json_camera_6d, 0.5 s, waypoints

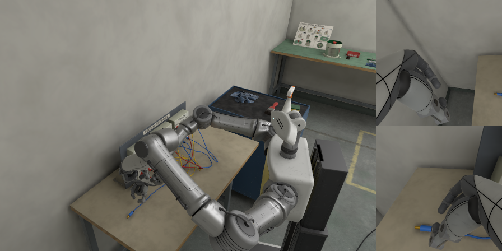R -262 377 1422, -36 93 5, -76 -32 56, 10, tips 17 32 122, 18 70 123, 7 47 80, -11 44 71. L -187 190 1010, -2 73 68, 100 -2 5, 10, tips 17 -32 122, 18 -70 124, 7 -47 80, -11 -43 71. Base. Camera 1171, 1 -84 -54
{"right": {"position": [-0.262, 0.377, 1.422], "rotation": [-0.537, -0.165, -0.828, -0.763, -0.324, 0.559], "gripper": 0.010, "thumb": [0.017, 0.032, 0.122], "index": [0.018, 0.070, 0.123], "middle": [0.007, 0.047, 0.080], "ring": [-0.011, 0.044, 0.071]}, "left": {"position": [-0.187, 0.190, 1.010], "rotation": [-0.049, -0.684, 0.728, 0.999, -0.022, 0.046], "gripper": 0.010, "thumb": [0.017, -0.032, 0.122], "index": [0.018, -0.070, 0.124], "middle": [0.007, -0.047, 0.080], "ring": [-0.011, -0.043, 0.071]}, "base": [0.000, 0.000, 0.000]}

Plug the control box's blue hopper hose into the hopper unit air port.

{"right": {"position": [-0.266, 0.406, 1.446], "rotation": [-0.415, -0.119, -0.902, -0.857, -0.283, 0.431], "gripper": 0.010, "thumb": [0.017, 0.032, 0.122], "index": [0.018, 0.069, 0.123], "middle": [0.007, 0.047, 0.080], "ring": [-0.011, 0.044, 0.070]}, "left": {"position": [-0.187, 0.190, 1.009], "rotation": [-0.049, -0.682, 0.729, 0.999, -0.022, 0.046], "gripper": 0.010, "thumb": [0.016, -0.032, 0.122], "index": [0.018, -0.069, 0.124], "middle": [0.007, -0.047, 0.081], "ring": [-0.011, -0.044, 0.072]}, "base": [0.000, 0.000, 0.000]}
